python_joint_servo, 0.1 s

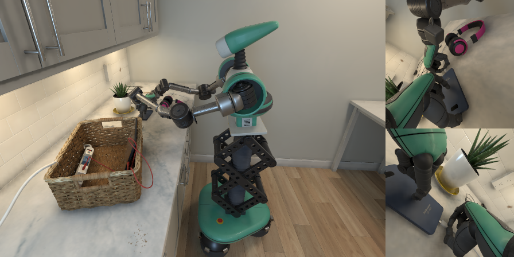R joints 45 34 -37 101 15 -85 36, 592 -220 914, 8 -21 -97, 99 -8 10, 0, tips 18 38 107, 20 51 108, 6 45 64, -10 43 57, -22 41 51. L joints 74 9 -58 56 86 -68 -60, 595 -68 933, 15 -10 -98, 4 99 -10, 44, tips 17 -7 124, 15 -87 126, 6 -44 74, -10 -40 67, -21 -39 59. Torso joints 259. Base. Camera 211 1142 1494, 5 -88 -47, -100 -6 1
right.servo_j([0.792, 0.590, -0.652, 1.759, 0.258, -1.486, 0.622])
right.gripper.move(0.000)
right.move_thumb(0.018, 0.038, 0.107)
right.move_index(0.020, 0.051, 0.108)
right.move_middle(0.006, 0.045, 0.064)
right.move_ring(-0.010, 0.043, 0.057)
right.move_little(-0.022, 0.041, 0.051)
left.servo_j([1.288, 0.150, -1.012, 0.983, 1.508, -1.189, -1.050])
left.gripper.move(0.044)
left.move_thumb(0.017, -0.007, 0.124)
left.move_index(0.015, -0.087, 0.126)
left.move_middle(0.006, -0.044, 0.074)
left.move_ring(-0.010, -0.040, 0.067)
left.move_little(-0.021, -0.039, 0.059)
torso.move(0.259)
base.move(0.000, 0.000, 0.000)

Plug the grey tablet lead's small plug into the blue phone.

right.servo_j([0.796, 0.587, -0.652, 1.750, 0.259, -1.482, 0.619])
right.move_thumb(0.019, 0.050, 0.099)
right.move_index(0.021, 0.040, 0.101)
right.move_little(-0.022, 0.042, 0.052)
left.servo_j([1.285, 0.137, -1.026, 0.953, 1.498, -1.189, -1.061])
left.gripper.move(0.029)
left.move_thumb(0.018, -0.010, 0.124)
left.move_index(0.017, -0.079, 0.126)
left.move_little(-0.022, -0.039, 0.058)
